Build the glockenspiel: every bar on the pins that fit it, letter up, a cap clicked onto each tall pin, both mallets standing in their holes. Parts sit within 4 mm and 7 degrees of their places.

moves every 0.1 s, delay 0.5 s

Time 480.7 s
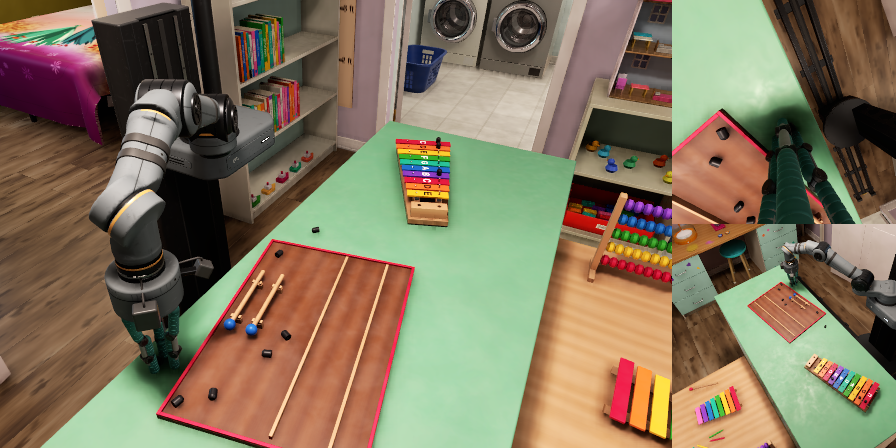C536 R436668379496600501402496520021e437583436

hold
R499499500
R502491501501499500500
R505483505502498500500
R515480517505495499500
R524481529507492498500
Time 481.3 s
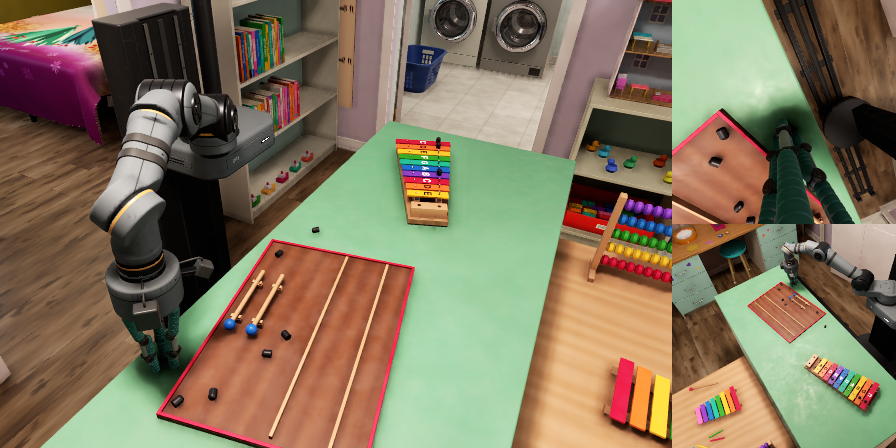C536 R436668379496600501402496520017e437583436

R532486538509490498500
R534490542510489498500
R535493543510489497500
R535494544510489497500
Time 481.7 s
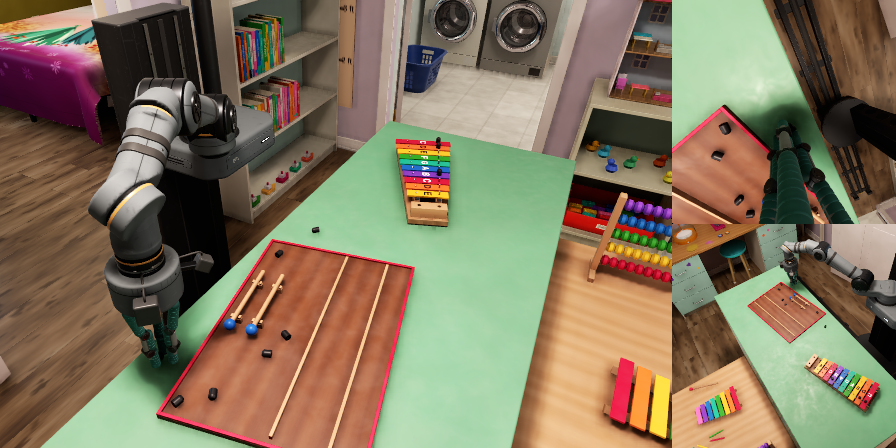C536 R437664380496600502402496519015e437581436

R536494545511489496500
R537494544511489496500
R536494543510489495500
R536495544510489495500
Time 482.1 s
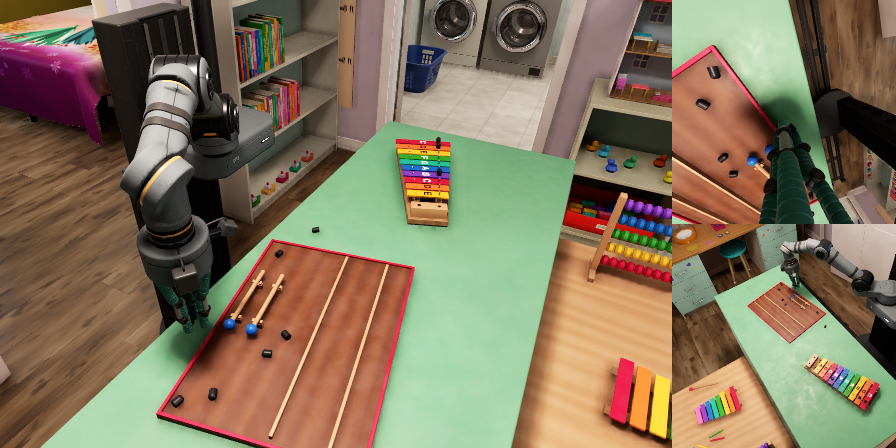C536 R449658394498599512400498505015e444573442

R535495544510490495500
R535496543510490494500
R535496543510490493500
R536497543509490493500
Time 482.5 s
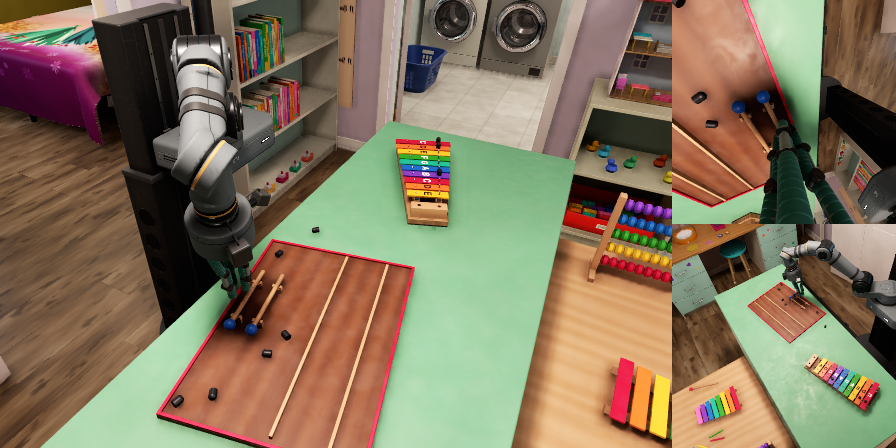C536 R464655413500597526401504489015e451568448

R535497543509490493500
R535498544509490493500
R535498543509490492500
R535499543509491492500
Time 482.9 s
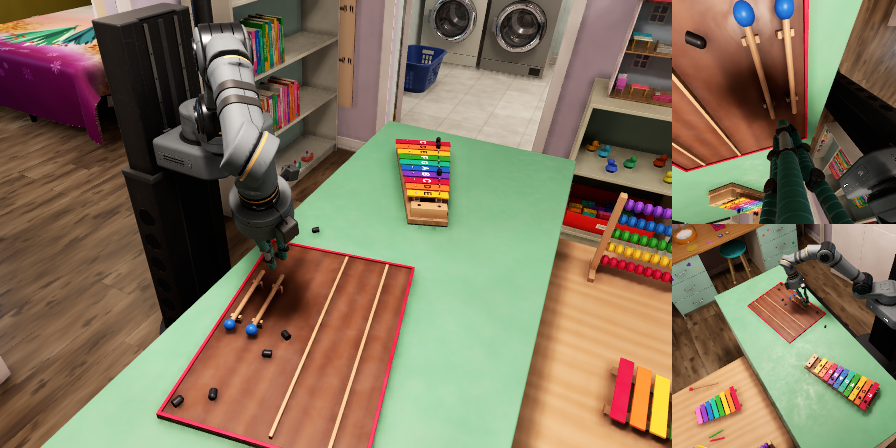C536 R479653431503592539404514474015e459565454

R535499543509491492500
R535500543508491492500
R535500543508492491500
R535500543509492490500
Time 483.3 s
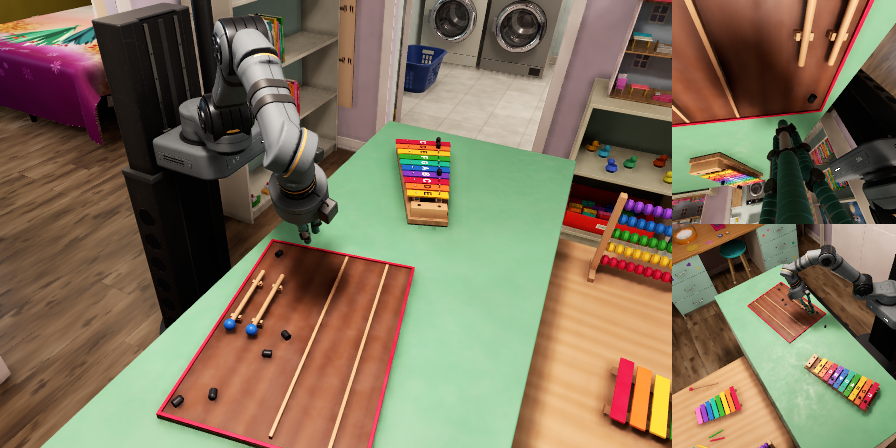C536 R494652450505586552411528463015e467563459

R535499542508492490500
R535499542508493490500
R535499543508493490500
R534499543508493490500
